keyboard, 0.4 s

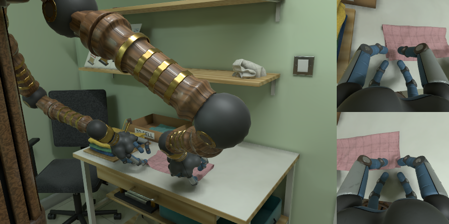R 76 565 1068, 29 71 64, 21 60 -77, 45, tips 0 -33 179, 32 0 179, 0 32 179, -32 0 179. L -144 565 1238, 57 66 49, 77 -64 -4, 45, tips 0 32 179, 32 0 179, 0 -33 179, -32 0 179. Base. Camera 617, -1 28 96, 100 4 0

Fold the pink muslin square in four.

R> d10 r22 s10 k2 e7 j10 L> d6 r24 s13 k7 q5 l3 z2 index 2 0 0 ring -2 0 0
